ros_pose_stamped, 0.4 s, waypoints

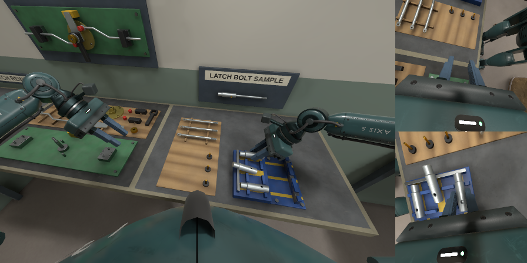R 427 -206 50, 9 49 -87, 99 -16 1, 21. L 420 240 150, -12 -66 -74, -99 17 0, 34. Base. Camera 110 0 495, 70 0 -72, 0 -100 0
right_pose: {position: {x: 0.4271, y: -0.2058, z: 0.0501}, orientation: {x: -0.736, y: -0.627, z: -0.197, w: 0.163}}
right_gripper: {position: 0.0214}
left_pose: {position: {x: 0.4199, y: 0.2397, z: 0.1496}, orientation: {x: 0.602, y: -0.713, z: 0.231, w: 0.275}}
left_gripper: {position: 0.0344}
base: {forward: 0.0000, left: 0.0000, turn_left: 0.000}

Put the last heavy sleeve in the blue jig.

right_pose: {position: {x: 0.4268, y: -0.2059, z: 0.0403}, orientation: {x: -0.736, y: -0.627, z: -0.198, w: 0.164}}
right_gripper: {position: 0.0001}
left_pose: {position: {x: 0.4198, y: 0.2397, z: 0.1496}, orientation: {x: 0.602, y: -0.713, z: 0.230, w: 0.275}}
